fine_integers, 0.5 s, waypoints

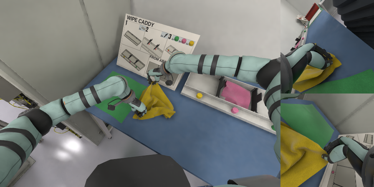R 533 -125 62, 0 0 -100, 59 81 0, 0, tips 14 33 103, 20 45 105, 5 44 105. L 377 -37 17, 0 0 -100, 41 91 0, 0, tips 14 -35 103, 20 -45 105, 4 -40 103. Base. Camera 115 -9 576, 57 -7 -82, -11 -99 1
53324,-12463,6177,9731,29859,-32,0,1417,3325,10281,2047,4508,10499,466,4393,10464,37707,-3658,1656,-6536,-30728,43,0,1402,-3455,10278,2000,-4470,10527,407,-4041,10349,0,0,0

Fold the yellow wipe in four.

53281,-12490,6193,9733,29854,-34,0,1410,4517,9786,1780,3656,10135,475,3750,10060,37646,-3705,4794,-6546,-30735,12,0,1434,-4502,9826,1790,-3622,10160,414,-3564,10091,1,-4,-2
